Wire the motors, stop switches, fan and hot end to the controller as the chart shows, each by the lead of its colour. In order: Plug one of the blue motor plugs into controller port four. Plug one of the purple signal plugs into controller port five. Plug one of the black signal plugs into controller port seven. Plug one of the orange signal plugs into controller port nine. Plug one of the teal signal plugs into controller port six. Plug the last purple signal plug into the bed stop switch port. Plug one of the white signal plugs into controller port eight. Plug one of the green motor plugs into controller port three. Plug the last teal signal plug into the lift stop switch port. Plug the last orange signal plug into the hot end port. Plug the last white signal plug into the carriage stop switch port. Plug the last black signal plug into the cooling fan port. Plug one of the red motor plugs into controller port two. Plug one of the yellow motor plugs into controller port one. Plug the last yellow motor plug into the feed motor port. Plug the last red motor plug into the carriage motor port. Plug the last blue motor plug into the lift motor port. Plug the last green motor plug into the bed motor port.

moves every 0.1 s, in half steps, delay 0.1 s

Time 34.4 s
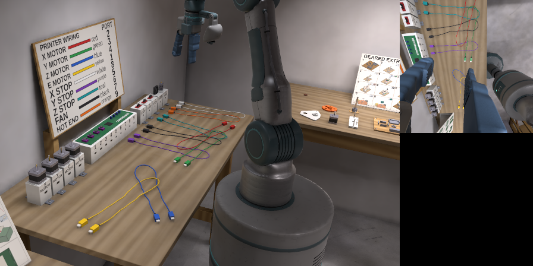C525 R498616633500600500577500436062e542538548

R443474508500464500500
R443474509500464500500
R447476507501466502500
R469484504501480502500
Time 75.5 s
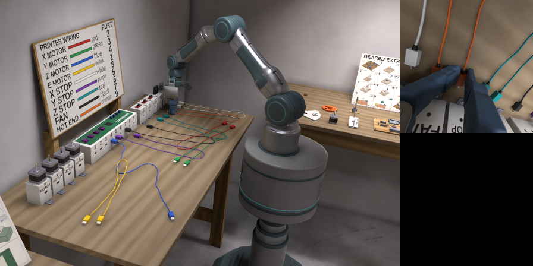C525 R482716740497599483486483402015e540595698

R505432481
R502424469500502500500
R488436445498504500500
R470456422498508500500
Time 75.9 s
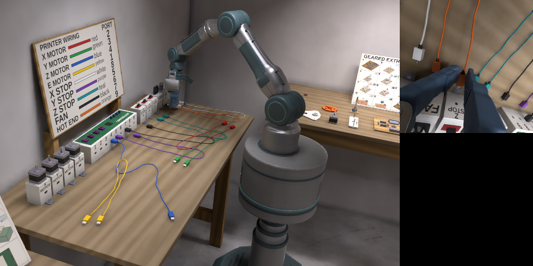C525 R482704736497599483485483403015e544588693

R460478409498508498500
R456490404498508500500
R454496403496510501500
R454496403496510501500
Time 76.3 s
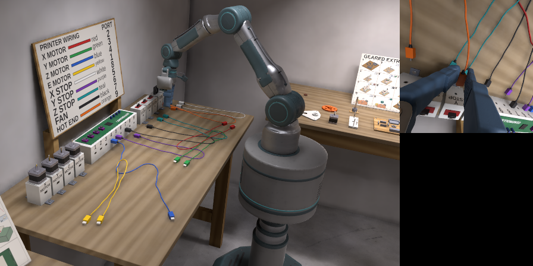C525 R474698718497598483479482404015e542582682

R454498404497508503500
R455498404497508503500
R454500407496510501500
R453504412498508501500
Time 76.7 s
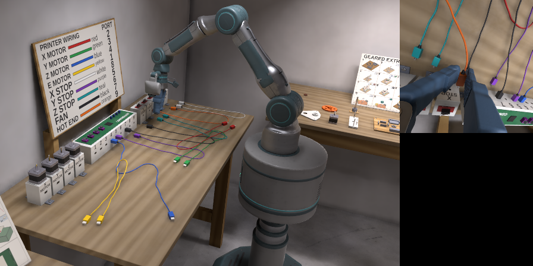C525 R464698697495598481472480406015e538581673

R454518433499506503500
R458532455499504503500
R466540480
R477536493
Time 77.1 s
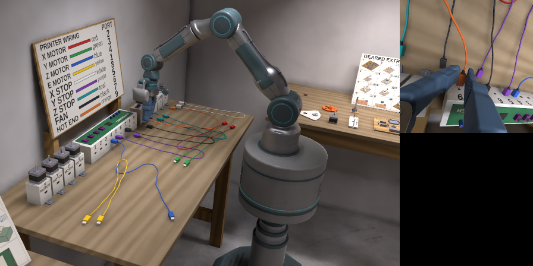C525 R454703682494598481468480408015e532584667

R489518500
hold
R502496499
R502498499
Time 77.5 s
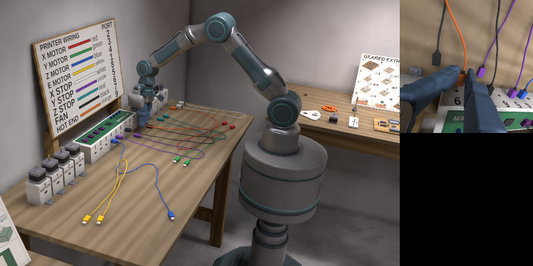C525 R451708681493598480468479408015e528588668

hold
hold
R503498501
R503498503
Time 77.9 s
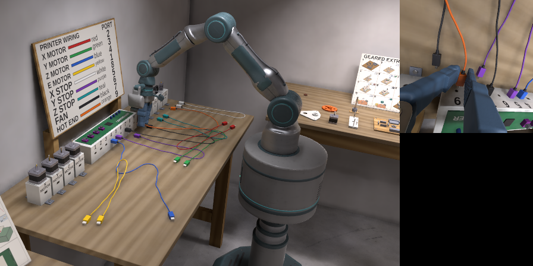C525 R451708681493598481468479408015e528588668

hold
hold
hold
R496498499497500499500
R492500501
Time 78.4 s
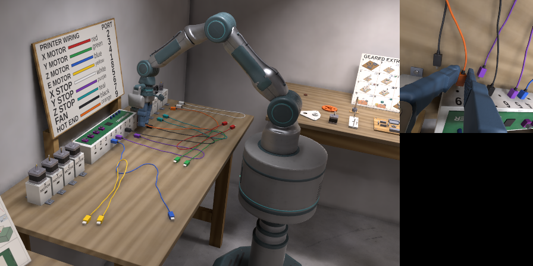C525 R451708682493598481468479408015e528588668

R489502504
R487500505
R485498505
R483496506
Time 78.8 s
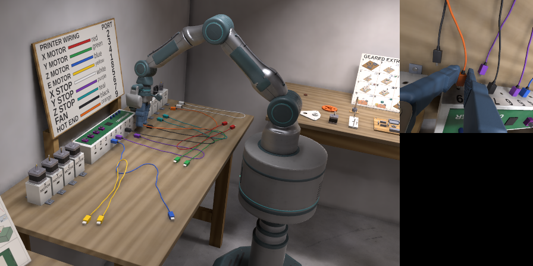C525 R448709683494598479467478408015e526591669

R480498509
R474498511
hold
hold
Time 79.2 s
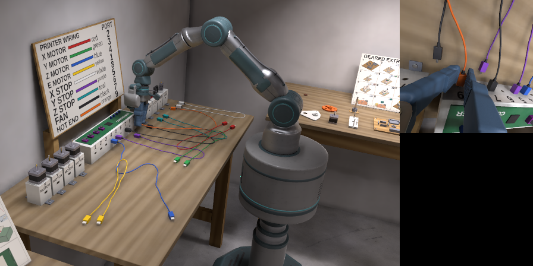C525 R446708683495598479467478408015e524593670

hold
R492498503
R500498500501498504510
R502498499501498502504
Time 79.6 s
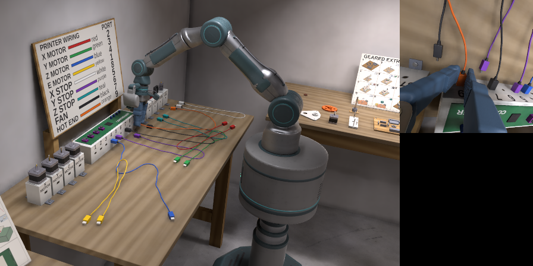C525 R446709683495598479467478408015e524593670

hold
hold
R504494501
R505482502501500502500
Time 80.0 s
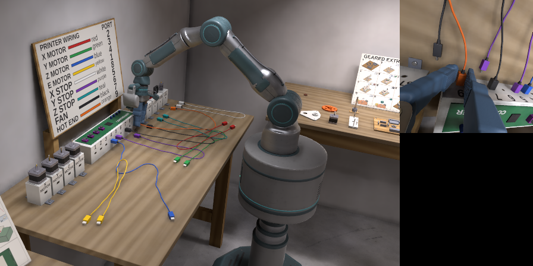C525 R445709683495598479468478408019e524593670

R510470503501500502503
R517458500
R526456502500500500507
R538464523502506499500
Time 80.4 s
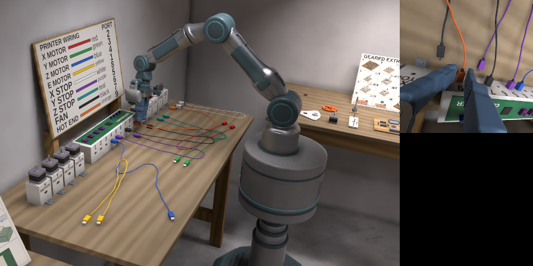C525 R448702684494598479468478408026e527589669

R549478551502512499503
R553488574502516499500
R553496586504520499503
R554500590504520498500
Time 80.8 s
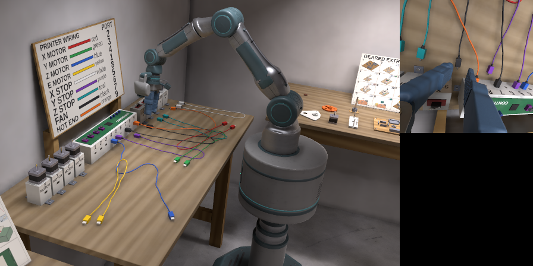C525 R458698696492598481459480411032e535583672

R552504586504518498500
R546508575504516498500
R537512560503514498500
R521508534
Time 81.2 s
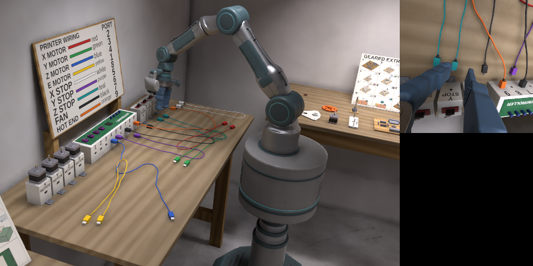C525 R468700714491598484447482417032e540582679

R507502510
hold
hold
hold
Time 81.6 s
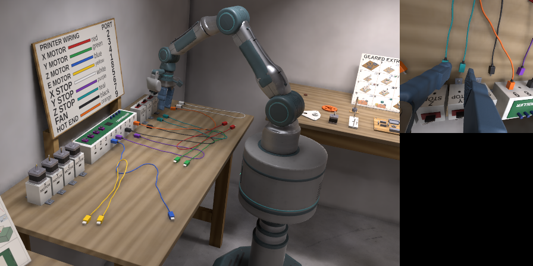C525 R470701717491598485446483418032e541583682

hold
hold
R501496494
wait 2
R502498499
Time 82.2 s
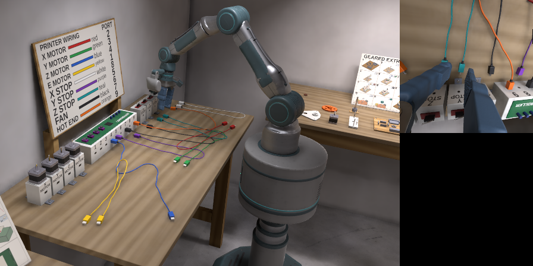C525 R470701716491598485446483418032e541583681

hold
R499510496500498500494
R498530489500492500500
R499542487500490500492
R498542489501492502500
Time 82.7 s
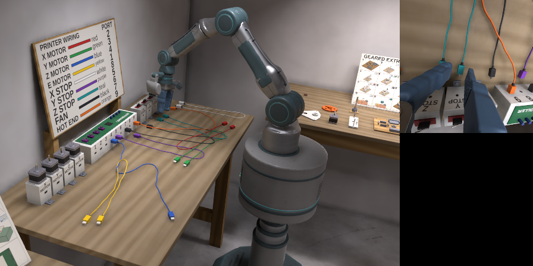C525 R469705715492598485449483416025e539584682

R500538493501494502500
R502532496
R503526498
R502520499
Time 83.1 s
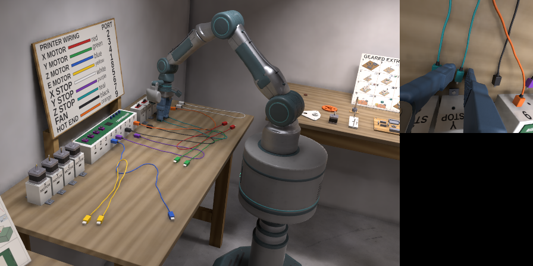C525 R469714714492598485452483414024e536588683

R503512501502500499489
R504504503
R505500504
hold
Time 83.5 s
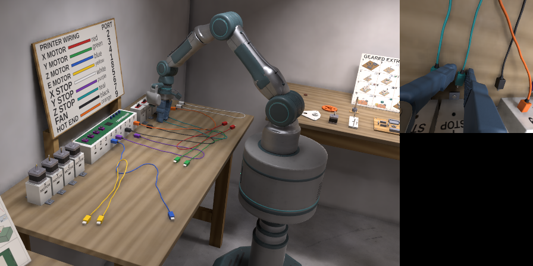C525 R469716714492599485452483414016e535590684

hold
R502500499500500500492
R502500499500500500492
R502500499500500500492
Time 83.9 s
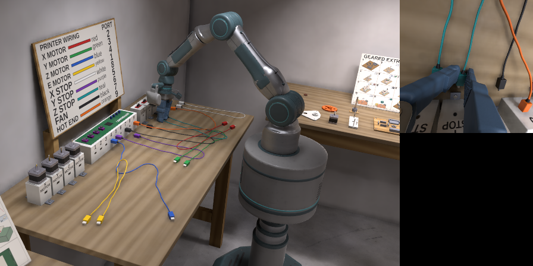C525 R469716715492599485452483414015e535590685

hold
hold
R504478495
R506454490
R506430478501498502500
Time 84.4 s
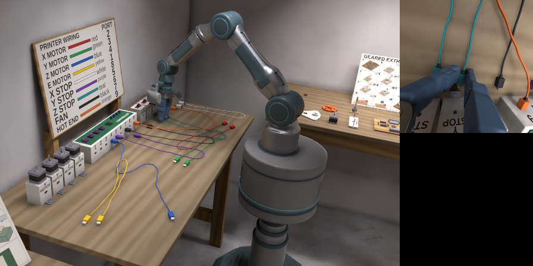C525 R470714715492599485452483414015e536589684

R502422467
R489436442498496501500
R473458417497494499500
R462480404497492499500
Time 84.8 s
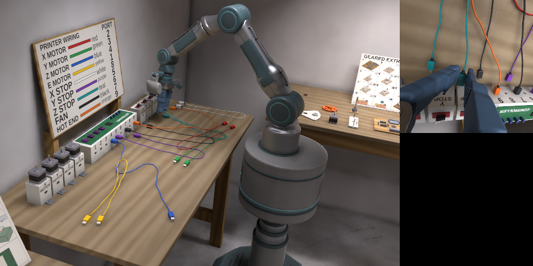C525 R468700705491598485454482413015e541581677

R459492400498492501500
R459496400496492502500
R459496400496492502500
R459498402496492502500
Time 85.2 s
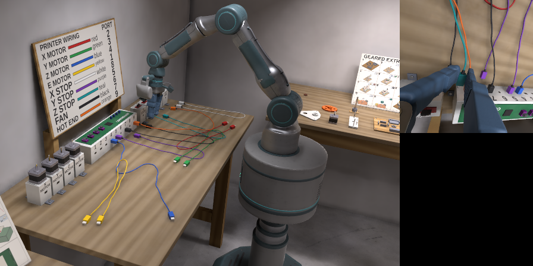C525 R459698684493598483459482411015e538579667

R459498402497492503500
R458500402497492503500
R460504406496492502500
R458518426498494501500
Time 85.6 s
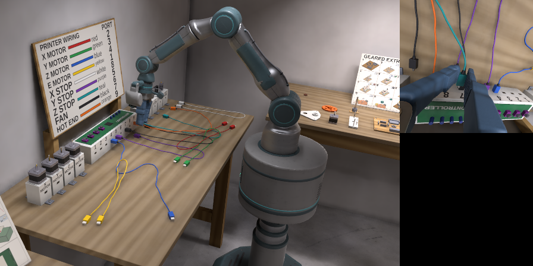C525 R450699662493598481465480409015e533581658

R458532451498496501500
R466540476
R476536493
R490518501
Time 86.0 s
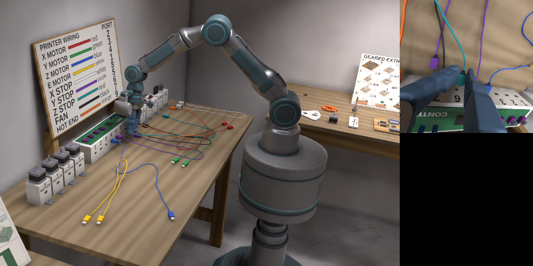C525 R441706653494598480467479408015e525588654

R499502503
R503496501
hold
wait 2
R503498501
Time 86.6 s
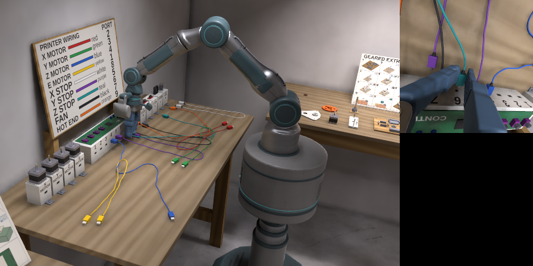C525 R441708653493598480467479408015e523590654

R503498503
hold
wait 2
R497500503
R491502505
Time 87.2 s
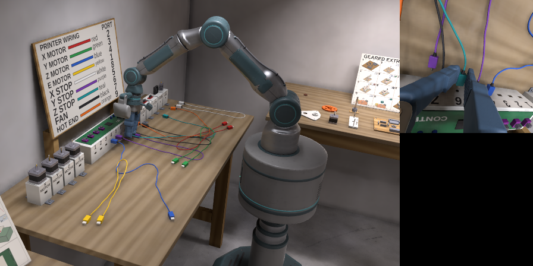C525 R441708654493598480467479408015e523590654

R487502507
R487498507
R486498507
R484500510
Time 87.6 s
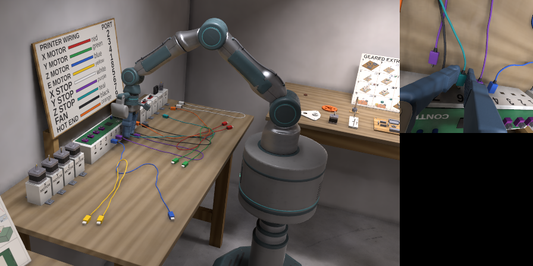C525 R438709655494598480467479408015e521592655

R479500512
R475500513
hold
R484500510
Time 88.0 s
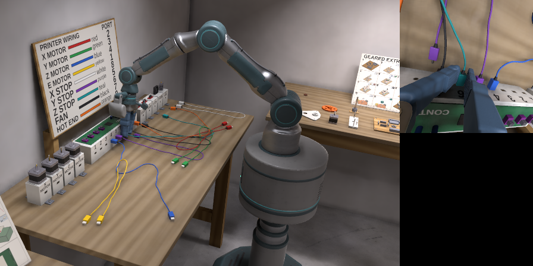C525 R436709655495598480467479408015e519595656

hold
hold
R491498505
R499498503501500504510
R501498502501500504504
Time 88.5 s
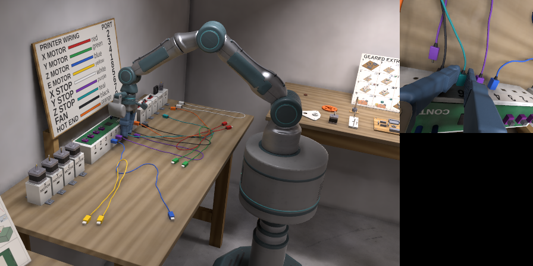C525 R436709655495598480467479408015e519595656

hold
hold
R506494504
R508482504
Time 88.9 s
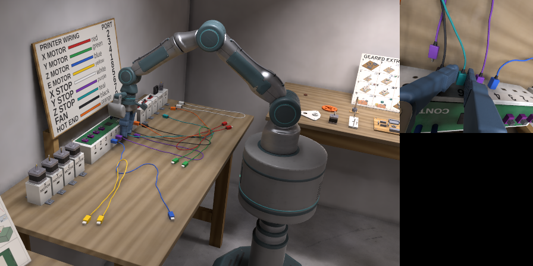C525 R435709655494598480467479408018e519594655

R510468505500500500504
R518458502
R529456503500500500509
R540470524502504499500
